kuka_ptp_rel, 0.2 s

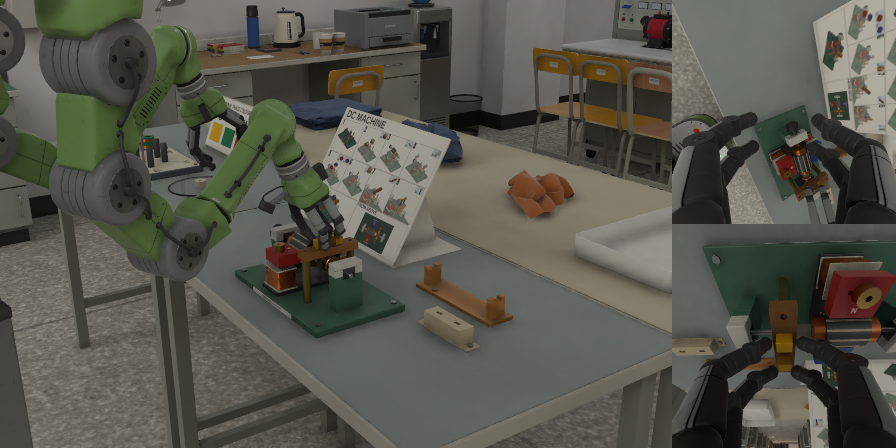R joints -14 -7 37 93 126 125 67, 540 -130 944, 40 -8 -91, 20 98 0, 26, tips 19 -20 147, 18 22 147, -18 15 145, -18 -15 145. L joints -5 -10 56 93 64 -153 -139, 528 157 1057, 41 -3 -91, 80 -47 38, 60, tips 19 38 147, 18 -38 146, -18 -38 146, -18 38 146. Torso joints 750. Base. Camera -435 -1195 1488, 64 68 -34, 72 -69 -2

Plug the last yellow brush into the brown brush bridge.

R: PTP_REL {A1 -0.05, A2 -0.01, A3 0.49, A4 -0.04, A5 -0.46, A6 0.69, A7 -0.46}
R: GRIP(28.6)
R: SET_thumb({thumb_x 0.0, thumb_y -2.3, thumb_z 0.0})
R: SET_middle({middle_x 0.0, middle_y 3.2, middle_z 0.6})
R: SET_ring({ring_x 0.0, ring_y -2.9, ring_z 0.3})
L: GRIP(60.0)
